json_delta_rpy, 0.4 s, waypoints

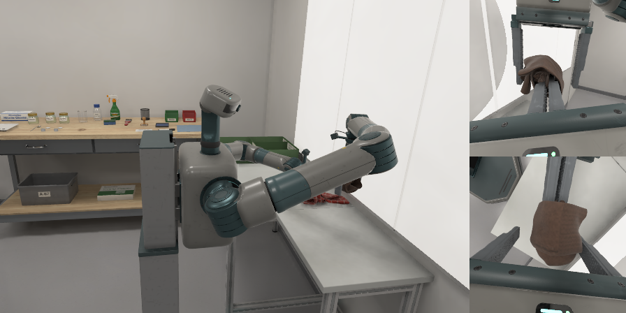R 611 46 1041, 1 0 -100, 89 45 1, 121. L 598 74 1050, 45 -89 4, -88 -43 21, 5. Base. Camera -87 -1003 1536, 21 93 -31, 98 -21 4

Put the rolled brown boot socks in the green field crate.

{"right": {"position": {"x": 0.0, "y": 0.0, "z": -10.0}, "rotation": {"roll": 0.1, "pitch": -0.1, "yaw": 0.0}, "grip": 0.90}, "left": {"position": {"x": 0.4, "y": -0.5, "z": -0.7}, "rotation": {"roll": 0.2, "pitch": -0.1, "yaw": 0.0}, "grip": 0.00}, "base": {"forward": -0.2, "left": 0.3, "turn_left": 0.0}}
